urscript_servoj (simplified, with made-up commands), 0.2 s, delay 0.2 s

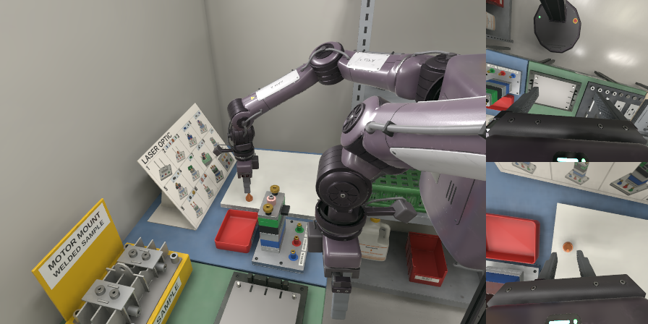R joints 89 47 -119 63 -62 13 -76, 551 -413 65, 0 1 -100, 9 -100 -1, 38. L joints 151 34 -129 139 -54 32 -172, 324 131 303, 0 0 -100, 0 100 0, 110. Torso joints 826. Base. Camera 387 491 782, 15 -82 -56, -99 -12 -9
right: servoj([1.5520, 0.8251, -2.0840, 1.0989, -1.0832, 0.2219, -1.3252])
right: rq_move(168)
left: servoj([2.6342, 0.5932, -2.2517, 2.4258, -0.9449, 0.5581, -3.0012])
left: rq_move(0)
set_torso([0.826])
set_base([0.000, 0.000, 0.0000])

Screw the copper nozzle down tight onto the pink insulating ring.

right: servoj([1.5310, 0.8175, -2.0851, 1.0814, -1.0639, 0.2197, -1.3258])
left: servoj([2.6333, 0.5927, -2.2522, 2.4245, -0.9446, 0.5586, -3.0023])
set_base([0.000, 0.000, 0.0002])
